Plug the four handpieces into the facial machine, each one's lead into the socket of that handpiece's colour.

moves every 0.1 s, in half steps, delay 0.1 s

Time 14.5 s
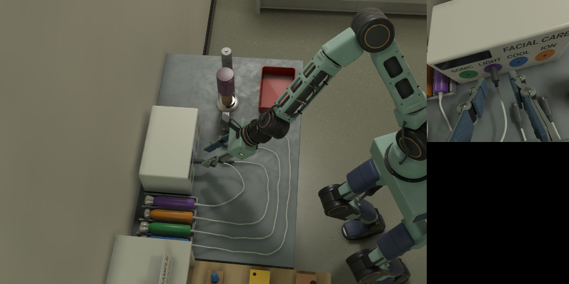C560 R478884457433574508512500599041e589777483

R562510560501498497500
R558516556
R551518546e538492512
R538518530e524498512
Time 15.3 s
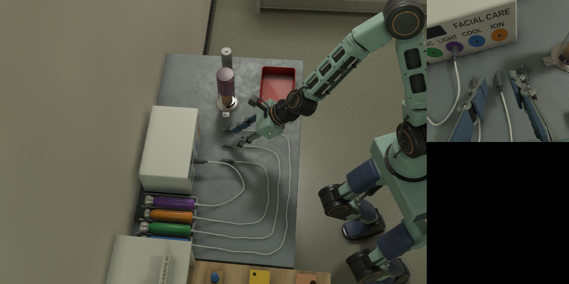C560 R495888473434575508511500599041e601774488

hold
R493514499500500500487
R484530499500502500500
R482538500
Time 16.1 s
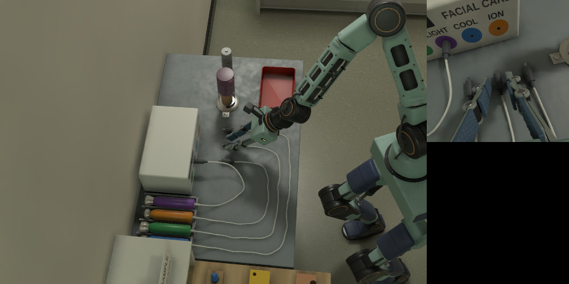C560 R491897472434575509512500599028e592784498

hold
R500500500
R500500500500500500472
hold
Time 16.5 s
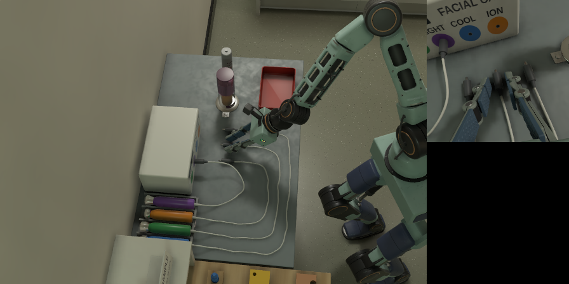C560 R491898473434575509513500599026e592784499

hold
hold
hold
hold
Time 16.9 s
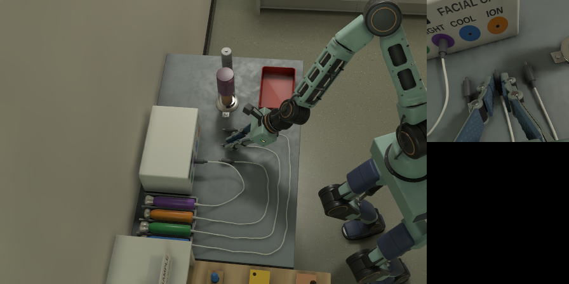C560 R491898473434575509513500599013e592784499

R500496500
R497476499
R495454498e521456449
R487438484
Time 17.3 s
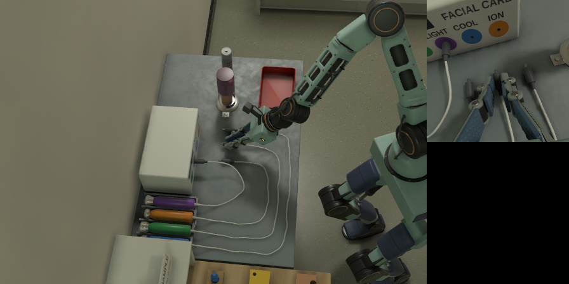C560 R491893472434575509512500599014e595780494

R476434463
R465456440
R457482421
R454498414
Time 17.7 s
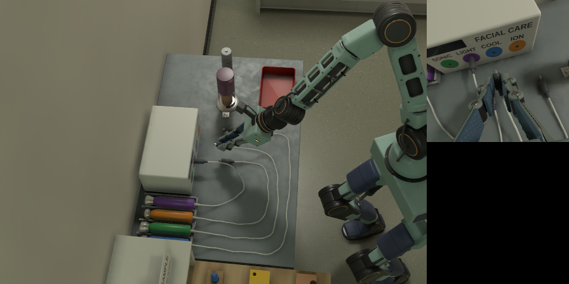C560 R484883460435575509512499599014e592774482

R455502413e439524486
R456510419e436528485
R460520431499500503500e435534488
R465524457
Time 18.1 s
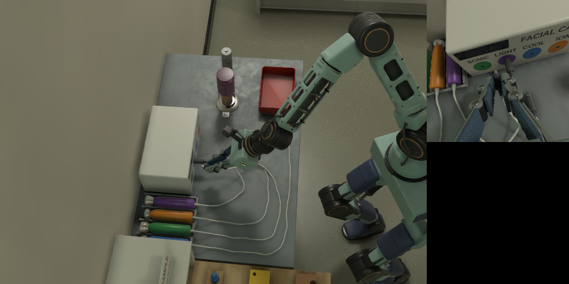C560 R475886443435575509513499599013e578781479

R471522479
R484512495
hold
hold
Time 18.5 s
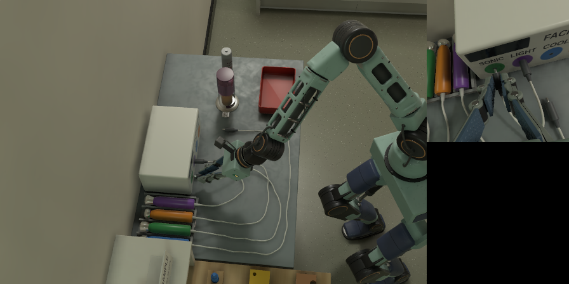C560 R471889440434575509513500599013e572785479

hold
R500500500499500498500
R498498501499502485500
R496494502498502474500
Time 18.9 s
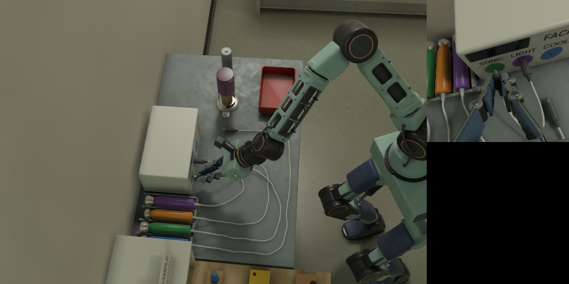C560 R471889440437577509513500599013e572785479

R494494501495502469500
R494498501496504471500
R495500498497502481500
R496500497
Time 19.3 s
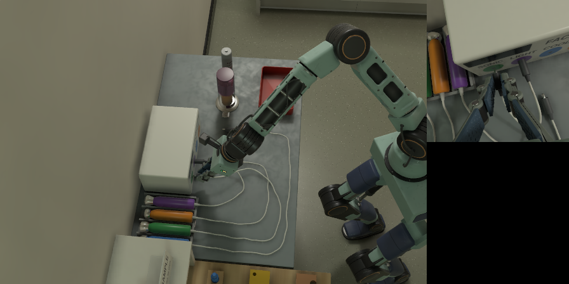C560 R470888440455589507515500599013e567790481

R495498503
R490498503
R487500502
R486498503
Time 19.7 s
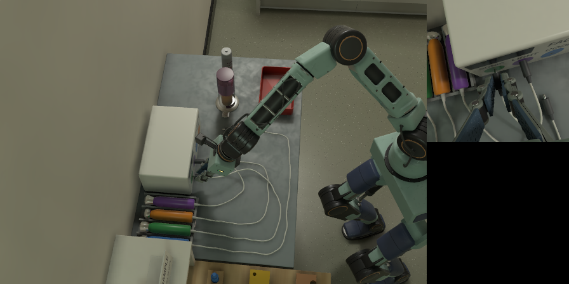C560 R469888440456589507514499599013e566791481

R481498503500500504500
R484496504
R479496504501500506500
R475496504
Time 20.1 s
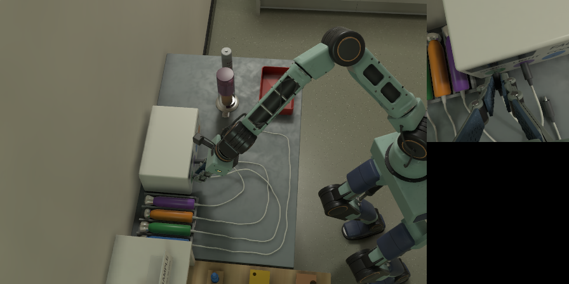C560 R468888440456590507514500599013e565792481

R476496506
hold
R487496505
R491498505
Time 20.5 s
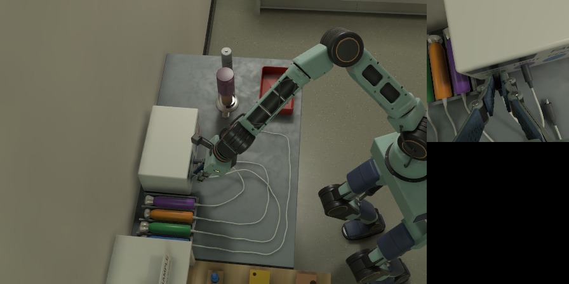C560 R467888440455589507514500599013e565793481

R497498504502500504500
R502500504501500502500
R504500503500500500500
hold
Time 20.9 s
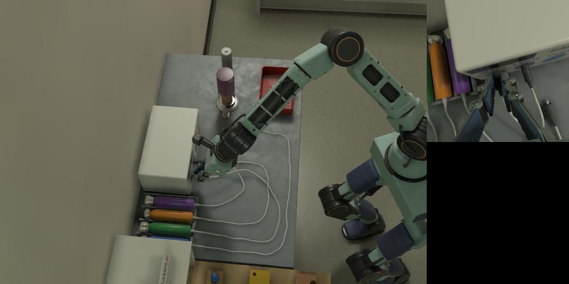C560 R467888440454589506514500599013e566792481

hold
R502500504
R497498504
R491498505501500502500
R488496506
R483496506
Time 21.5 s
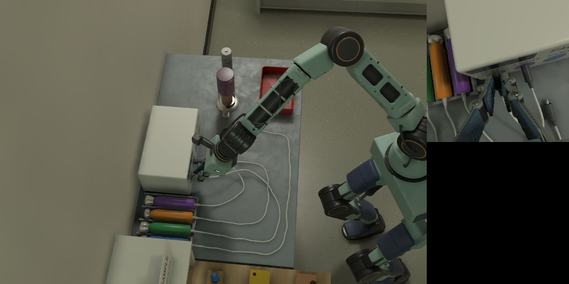C560 R467888440455589506514500599013e565793481

R480494506
R480496506501502506500
hold
R488496506e505492493
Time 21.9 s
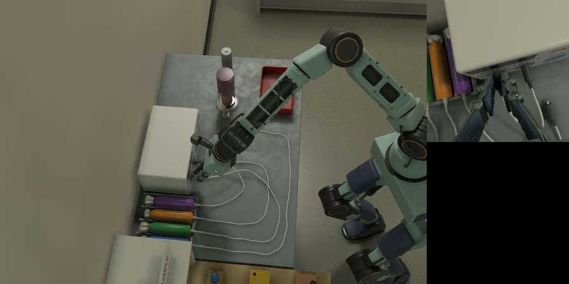C560 R466888440456589506514500599013e565793481

R492498506502500504500e505490493
R498498505
R503500505501500502500
hold
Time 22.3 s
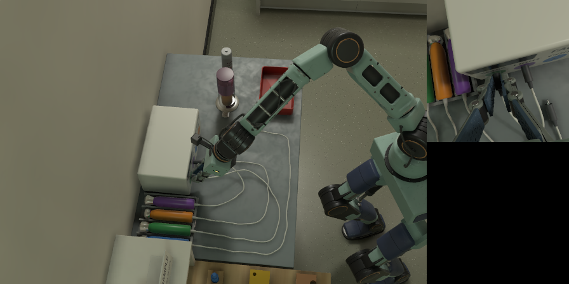C560 R466888440455589506514500599013e565792481

hold
R491496505501504502500
R480494506502504504500
R479494506503504505500
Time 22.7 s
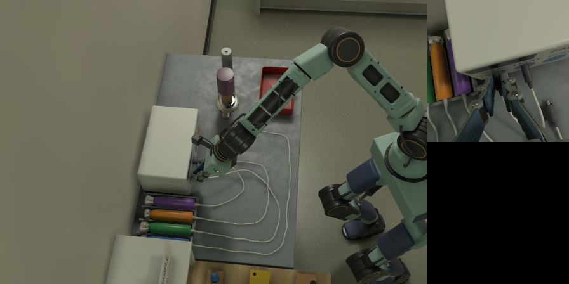C560 R466888440455589507515500599013e565792480

R480494506
R485496506500502504500
R488498506
R489498505501502502500
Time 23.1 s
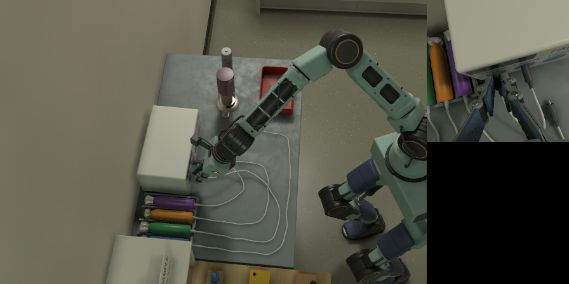C560 R466888439455589507516500599013e564792480

R490500507
hold
hold
R494500505
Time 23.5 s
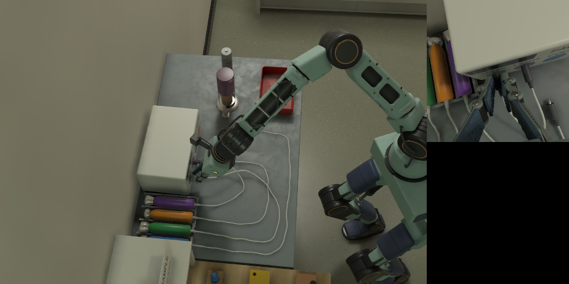C560 R466888439456589507516500599013e564793480

R497500504
R500500504
R502500504500500500510
hold
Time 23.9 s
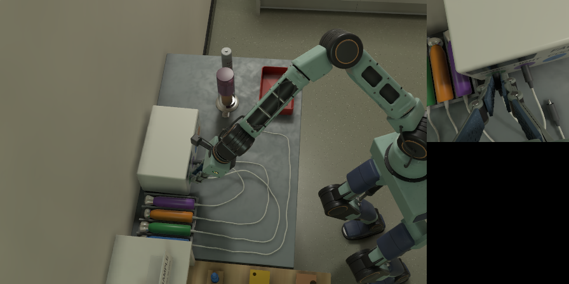C560 R466888439455589507516500599017e565792480

R503500501
hold
hold
hold
R500502500503500514500
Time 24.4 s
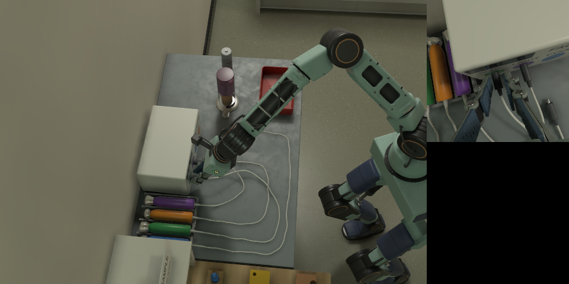C560 R466888440455589507516500599023e565792480

R504504498506498529500
R509506495506494533500e526468485
R509506495504494529500e518486500
R505504497502496517500
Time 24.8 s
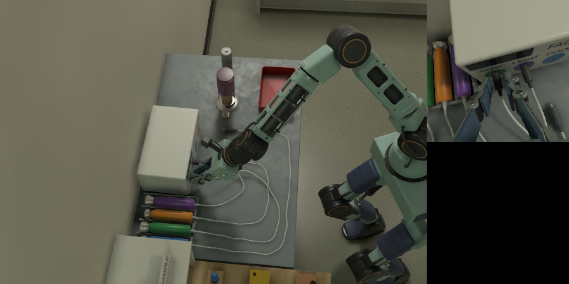C560 R467889439438578509514499599023e570786477

hold
hold
R500500500500500500476
R500500500
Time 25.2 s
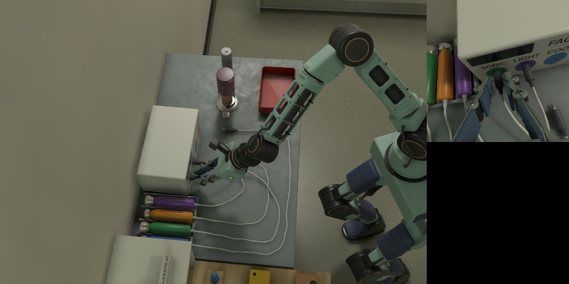C560 R467889439434575509513500599023e570786478

hold
hold
hold
hold
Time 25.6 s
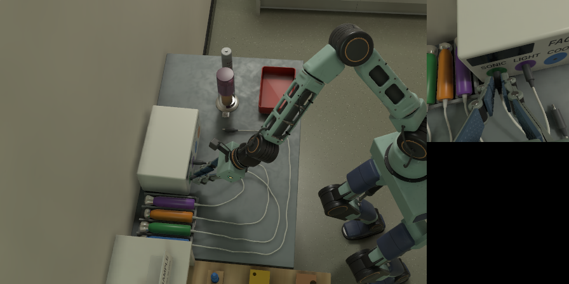C560 R467889439434575509513500599014e570786478

hold
R496500502
R492498502499502503500
R486496503
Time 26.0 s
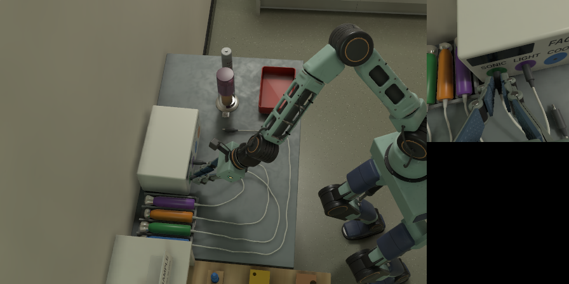C560 R467889439434575509513500599013e570787478

R479496504500500504500
hold
hold
R488496504501500502500
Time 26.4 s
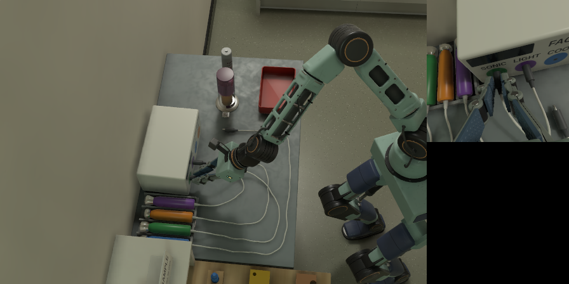C560 R467889439434575509513500599013e569787478

R493498504
R499500503501500502500
R503500501500500500500
R503500501
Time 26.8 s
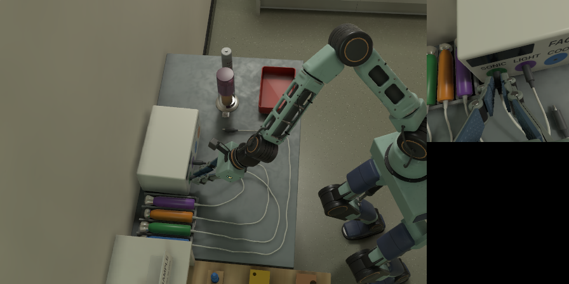C560 R467889439434575509513500599013e570787478

hold
hold
R503500501500500500528
hold
hold
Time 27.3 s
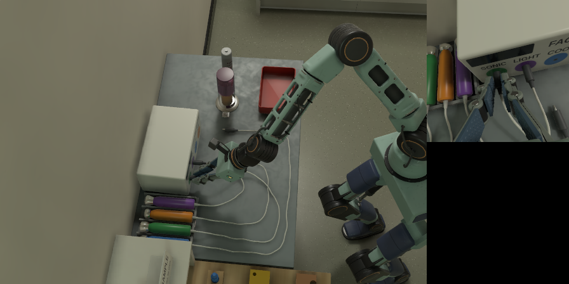C560 R467889439434575508513500599017e570787478

hold
hold
hold
R507494501
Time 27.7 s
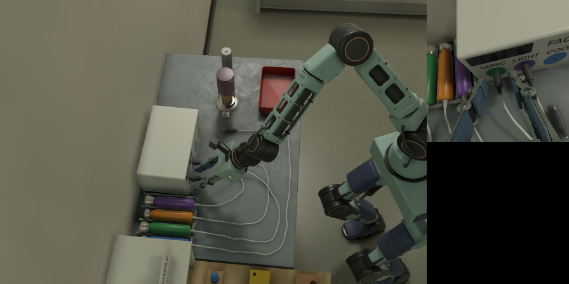C560 R467889439434575508513500599041e570787478

R518480500
R536472509
R553472525
R563484544
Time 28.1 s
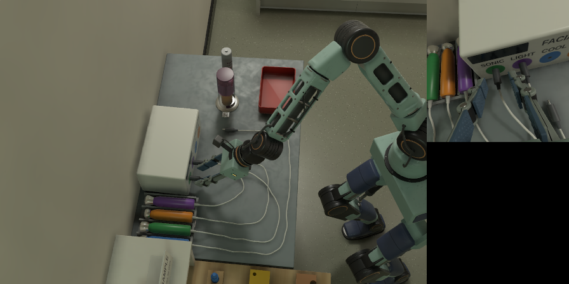C560 R473885440434575508513500599041e578780478

R567498556501498497500e569460503
R567510560501496497500e564468503
R561516554500496500500e554478508
R551518543
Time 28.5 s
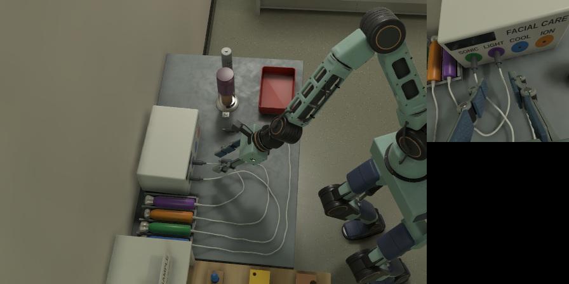C560 R488885454434575507511500599041e592774480

R538518530
R523514518
hold
hold
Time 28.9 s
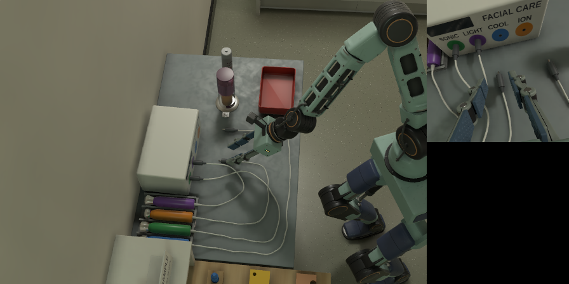C560 R494887458434574507511500599041e595773483

hold
R500500500
R496504500500500500482
R486510503500502500500
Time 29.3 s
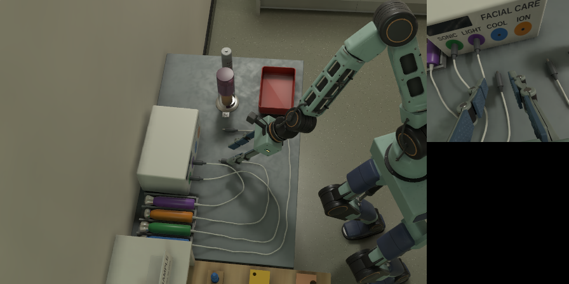C560 R494888458434575507511500599041e595774483

R481518503499504498500
R487524502
R495522498
R497516499
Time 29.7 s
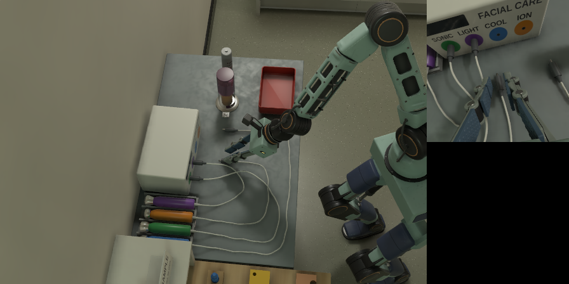C560 R491892458435575508512500599023e589778487

R498514496
R496518497
R497522499
R498520501
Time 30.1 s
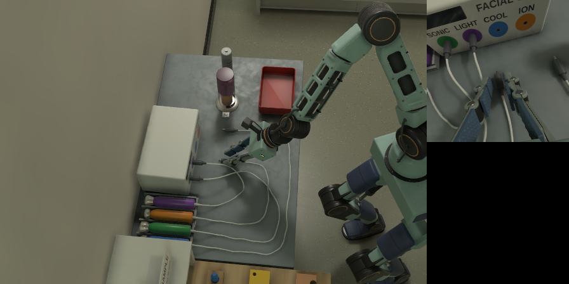C560 R490896458435575508512500599023e586782490

R498512501
hold
hold
R500500500500500500476
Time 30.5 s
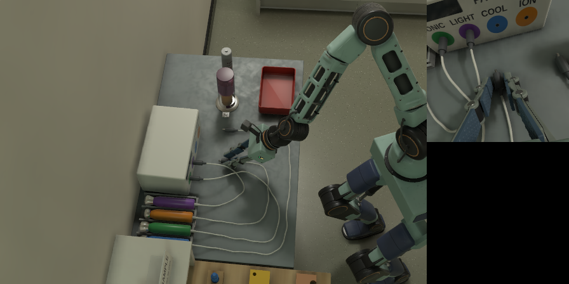C560 R490898458434575508512500599023e585783491

hold
hold
hold
hold
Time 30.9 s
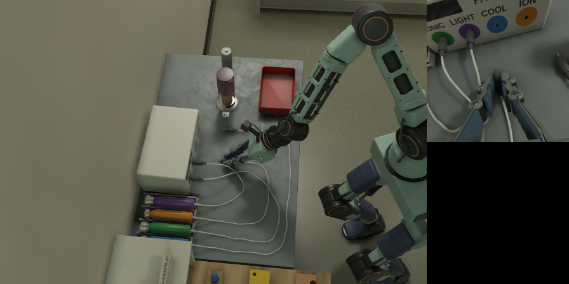C560 R490898458434575508512500599013e584783491

hold
R500496500
R497476504e516478478
R490458512e529464465
